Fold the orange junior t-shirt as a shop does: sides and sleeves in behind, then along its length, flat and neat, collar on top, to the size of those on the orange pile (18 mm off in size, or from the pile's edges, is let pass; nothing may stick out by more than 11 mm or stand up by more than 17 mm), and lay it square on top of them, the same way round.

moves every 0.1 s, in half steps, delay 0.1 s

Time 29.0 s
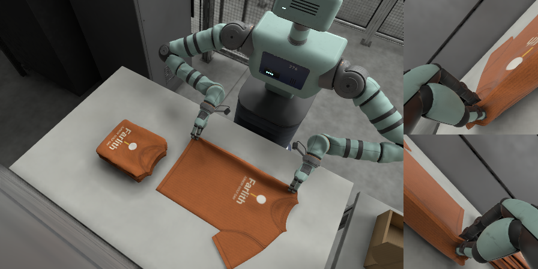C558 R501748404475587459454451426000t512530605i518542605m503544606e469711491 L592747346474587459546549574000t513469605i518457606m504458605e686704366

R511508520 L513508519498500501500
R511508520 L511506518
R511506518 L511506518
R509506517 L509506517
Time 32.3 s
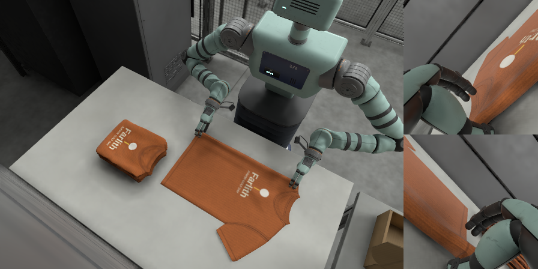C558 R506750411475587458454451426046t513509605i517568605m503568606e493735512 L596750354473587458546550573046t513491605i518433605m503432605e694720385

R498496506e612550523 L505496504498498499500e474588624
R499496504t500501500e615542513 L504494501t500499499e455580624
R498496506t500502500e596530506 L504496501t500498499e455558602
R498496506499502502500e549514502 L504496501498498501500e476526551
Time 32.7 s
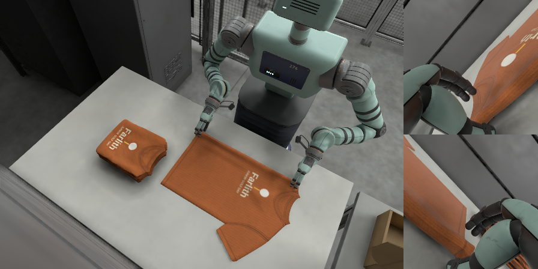C558 R506750412475587457454450426046t513509605i517568605m503568606e518748517 L597750354473587458546550573046t513491605i518433605m503432605e689739412

Re515504500 Lt499499500e494508515
R500498500
hold
Lt500499500
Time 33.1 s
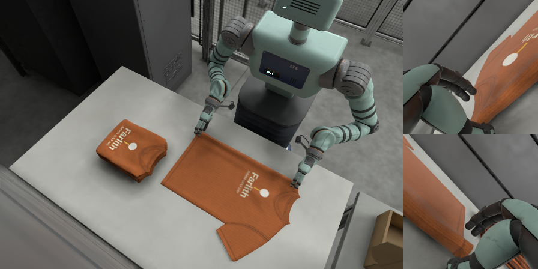C558 R506750412474587458454450427045t513510605i517568605m503568606e524749518 L597750354473586457545550573045t513490604i518433605m503432605e686743418

hold
R501486502e538500497 L501486502e481506530
R501468502498500501500e578492490 L501468502e460504557
R501454502e586478486 L501454502e453492559
R501454502e575470480 L501452502e454482549
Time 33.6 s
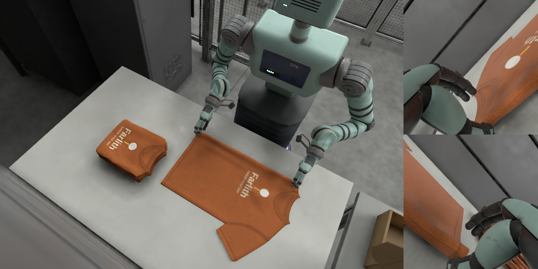C558 R506747412474586457454449427045t513510605i517568605m503568606e533749516 L597746354473586457545551573044t513489604i518433605m503432605e682744424

R499460502e564466481 L499460502e460476544
R500474500502500501500e555470485 L500476500e465480540
R500492500e541486487 Le473494529
Re523498492
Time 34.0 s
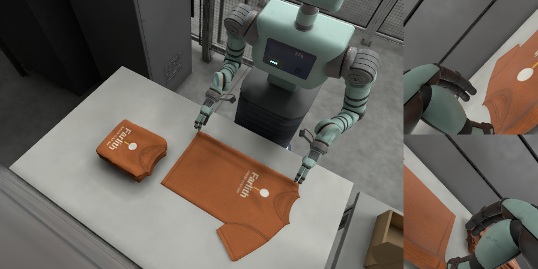C558 R506738412473586457455449427045t513510605i517568605m503568606e547742513 L597738354473586457545551573044t513489604i518433605m503432605e673739434

hold
hold
hold
R493494489503500497500e475506484 L492496491503500497500
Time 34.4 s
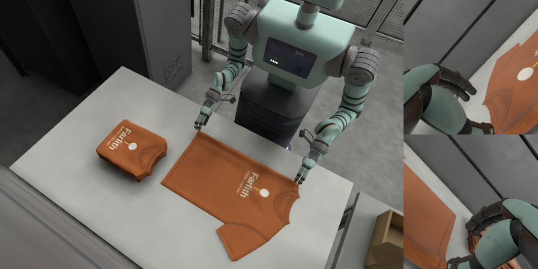C558 R506739412473586457455450427045t513510605i517568605m503568606e550742512 L597739354473586457545550573044t513489604i518433605m503432605e671739436

R486494477506500493500e451510469 L485496479507500496500
R482496470508500494500e443510460 L479496471510500495500
R481496467510500495500e443508454 L478496468511500493500
R479494467512500493500e442504449 L479496467511500493500
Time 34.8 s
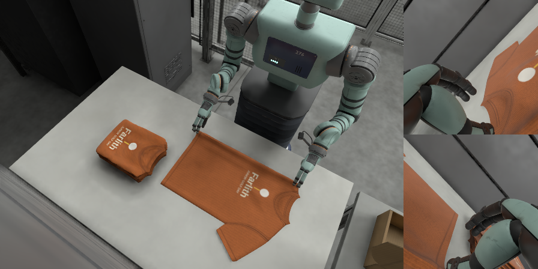C558 R503739407477589462453455424045t513510605i517568605m503568606e538744504 L594739350476590462547544576044t513489604i518433605m503432605e664742426

R479494465512500493500e441500447 L479494465511500493500
R478494462511500493500e441496445 L477494464512500493500
R476494462511500491500e444494442 L475496464512500493500
R474494461513500491500e454490438 L476496462513500491500
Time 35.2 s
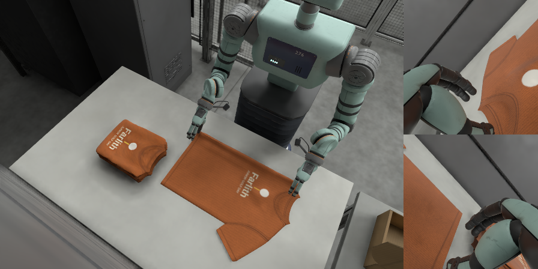C558 R498739399482594470450465421045t513510605i517568605m503568606e525743491 L589739341481594471549535580044t513489604i518433605m503432605e655743413

R475496459515500492500e458486438 L475494459513500491500
R475496457513500491500e462484437 L475496457513500491500
R473498457513500491500e461480441 L475498457513500491500
R473500457515500492500e466478440 L473500459515500492500
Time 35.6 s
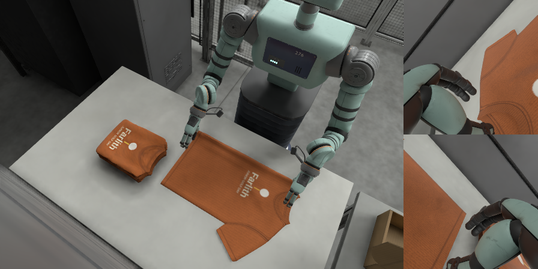C558 R492739389489597480448477417045t513510605i517568605m503568606e516739478 L583739332488597481552522583044t513489604i518433605m503432605e645740401

R473502457515500492500 L473504459515500492500
R475504459513500491500 L476506462513500491500
R478506462511500493500 L478506462511500493500
R479508467510500495500 L479506467508500494500
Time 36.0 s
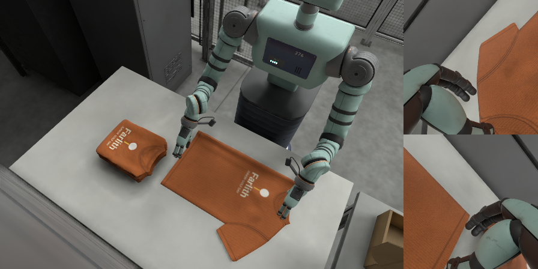C558 R487740381495599491447489416045t513510605i517568605m503568606e513736468 L578741324494599491553511584044t513489604i518433605m503432605e638737393

R482510470507500496500 L481510472508500494500
R485516475506500495500 L485516475506500495500
R486520477505500497500 L486520477505500497500
R487522481504500499500 L489522482
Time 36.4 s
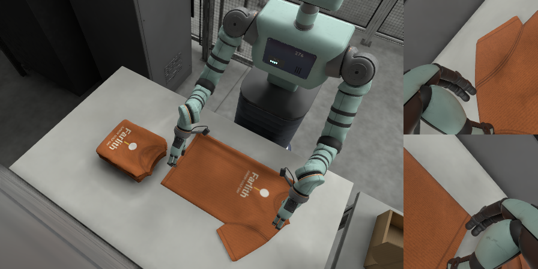C558 R482744374499600497447497415045t513510605i517568605m503568606e510731460 L574744317499600498553503585044t513489604i518433605m503432605e633732386

R490520485502500499500 L492520485502500499500
R496510493 L496510493
hold
hold
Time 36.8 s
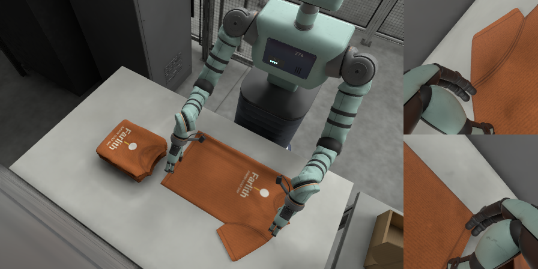C558 R480748370501600500447500415045t513510605i517568605m503568606e508729458 L572749314500600501553500585044t513489604i518433605m503432605e631730384

R501496502
hold
L500496500e530486476
Le560470451
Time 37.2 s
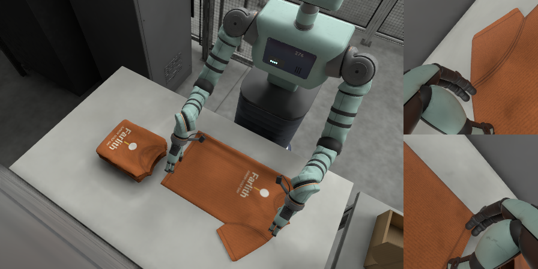C558 R480748370500600500447500415045t513510605i517568605m503568606e508730458 L572749314500600500553500585044t513489604i518433605m503432605e631731384

Le570456441
Le566446440
L501496502e557436442
Le548430443
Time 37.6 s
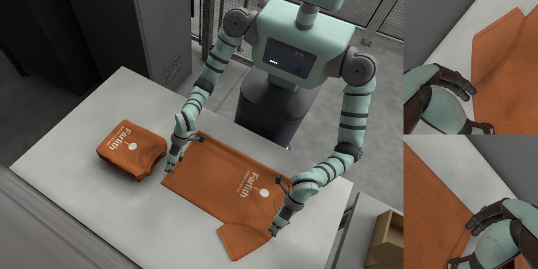C558 R480748370500600500447500415045t513510605i517568605m503568606e508729458 L572749313500600499553500585044t513489604i518433605m503432605e645722372

Le537424446
Le527420450
Le517416455
Le509438469
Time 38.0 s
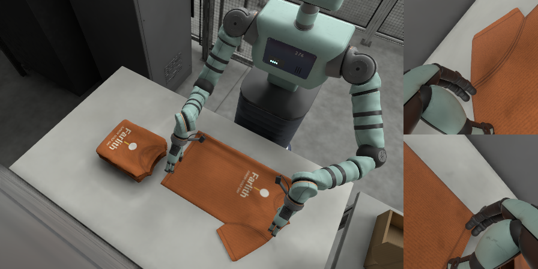C558 R480748370500600500447500415045t513510605i517568605m503568606e508729458 L571749314500600499553500585044t513489604i518433605m503432605e654706361

hold
hold
L501496502
hold
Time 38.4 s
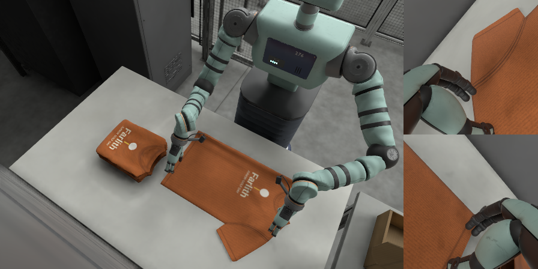C558 R480748370500600500447500415045t513510605i517568605m503568606e508730458 L572749314500600500553500585044t513489604i518433605m503432605e655698357

Re490494499
Re459482511
Re429464521
R499498502e417450521
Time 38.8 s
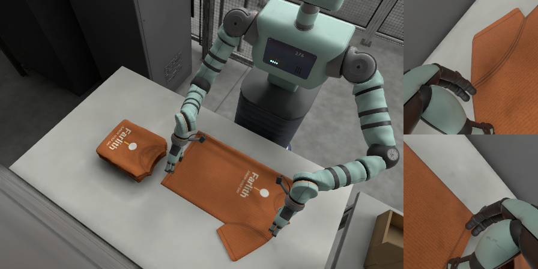C558 R480748370500600500447500415045t513510605i517568605m503568606e500726461 L572749313500600500553500585044t513489604i518433605m503432605e655698357

R499496502e418440515
Re424434511
Re432426505
Re440422499
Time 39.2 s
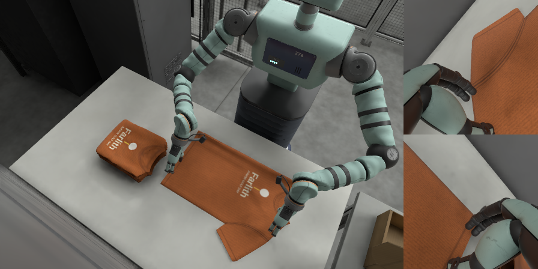C558 R480749370499600500447500415045t513510605i517568605m503568606e487716464 L572749314500600500553500585044t513489604i518433605m503432605e655698357

R501496502e450418493
Re462424489
R499496504
hold
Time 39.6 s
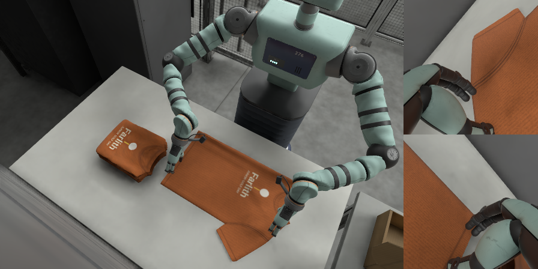C558 R480749370500600500447499415045t513510605i517568605m503568606e476699463 L572749314500600500553500585044t513489604i518433605m503432605e655698357

hold
hold
R499500502 L501500502
R502506501 L501506502
R504512501 L499510502
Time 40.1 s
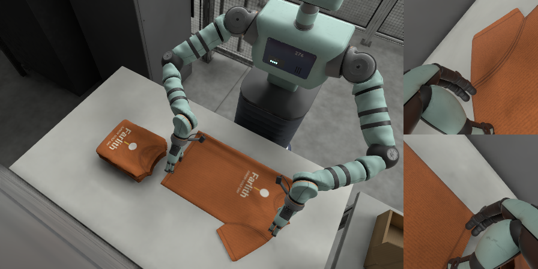C558 R480749370500600500447500415045t513510605i517568605m503568606e476698463 L572749314500600500553500585044t513489604i518433605m503432605e655699357

R501514502 L499508504500498500500
R501516502 L499506504
R504514501 L499504504
R504508501 L499504504
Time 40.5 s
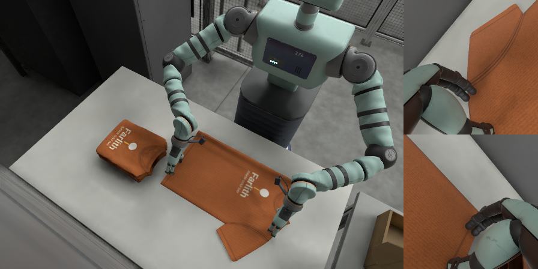C558 R480753370500600500447500415045t513510605i517568605m503568606e477700463 L571751314500600500552500585044t513489604i518433605m503432605e655700358

R503502503 L501504504
R501502502t500501500 L501502502
hold
R501502502t500501499 L500500500
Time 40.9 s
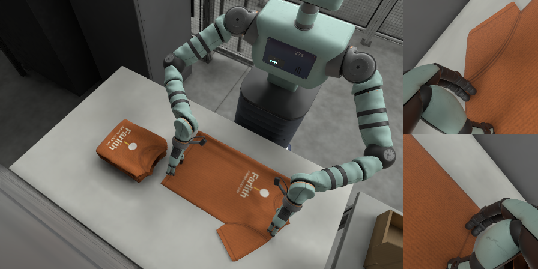C558 R481754370500600500447500415045t512510605i517568605m503568605e477701463 L571753314500600500552500585044t513489604i518433605m503432605e654700358

Ri501499500
L499500502
Rt501501500 L501500502
L501500502
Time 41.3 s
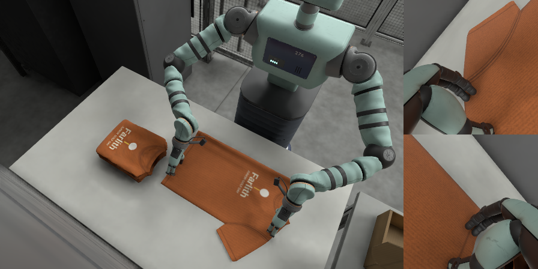C558 R481754370500600499447500415044t512511604i518568605m503568605e477701463 L571753314500600500552500585044t513489604i518433605m503432605e654701358

hold
R501502502502498499500 L500500500
L500502500
hold
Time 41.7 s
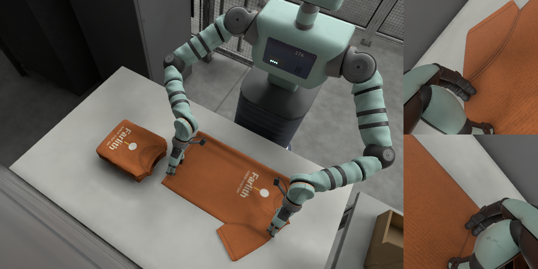C558 R481754370500600500448500415043t513512604i518568605m503568605e477701463 L571754314500600500552500585044t513489604i518433605m503432605e654701358

L501502502m501500500
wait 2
Rt500499501 Li500499501m500500501
hold
Ri499500500
L500504500
hold
L502504501501500498500
hold
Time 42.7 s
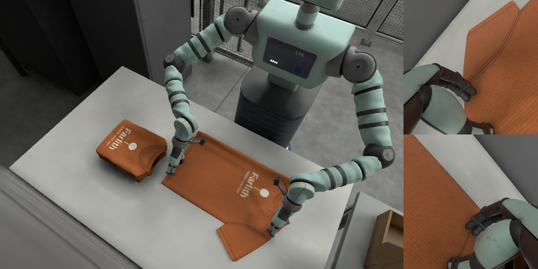C558 R481754370500600500448500415044t513511605i517568605m503568605e477701463 L571754314500600500552500585043t513489604i518433606m504433605e654701358

Rt500499499 Lt500501500i500499499
Rt500504499i501495500m500495500 Lt500495500i500506499m500505500
Rt500505500 Li500505500
Ri500495500m500495500 L501502502i500505500m500505500
R499502502t500504500i500495500m500495500 Lt500496500i500505500m500505500
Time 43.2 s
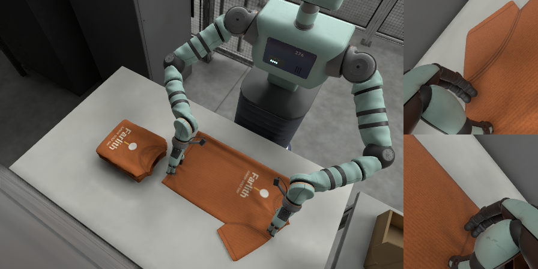C558 R481754370500600500448500415037t513514605i518564605m503564605e477701463 L571754314500600500552500585037t513486604i518437605m504436605e654701358

Rt500505500i500495500m500495500 Lt500496500i500505500m500505500
Ri500495500m500496500 Lt500496500i500505500m500505500
Rt500505500i500495500m500496500 Lt500496500i500505500m500505500
Rt500505500i500495500m500496501 Lt500495500i500505500m500505500
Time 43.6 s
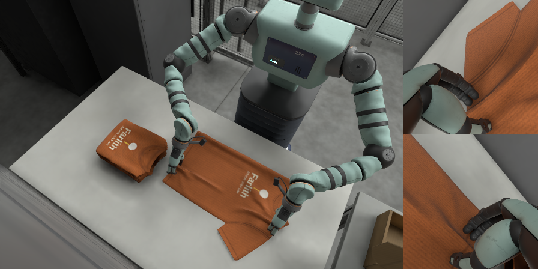C558 R481754370501600500448500415029t513518605i518559605m503559605e477701463 L571754314500600500552500585028t513483605i518442605m504442605e654701358

Rt500505500i500495500m500496501 Lt500495500i500505500m500505500
Rt500506500i500495500m500496500 L500504500t500495500i500505500m500505500
Rt500506500i500495500m500495500 Lt500495500i500505500m500505500
Rt500506500i500494500m500495500 Lt500494500i500505500m500505500
